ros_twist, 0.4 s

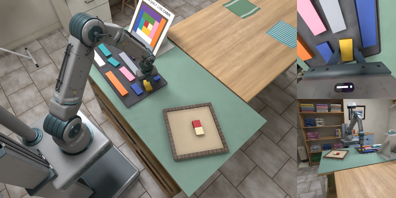R 546 1 34, 1 0 -100, 91 -42 1, 48. Base. Camera 64 -461 973, 38 35 -86, 69 -73 1

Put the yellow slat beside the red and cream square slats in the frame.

twist: {linear: {x: 0.000, y: 0.000, z: 0.000}, angular: {x: 0.00, y: 0.00, z: 0.00}}
gripper: {position: 0.035}
cmd_vel: {linear: {x: 0.000, y: 0.000}, angular: {z: 0.000}}
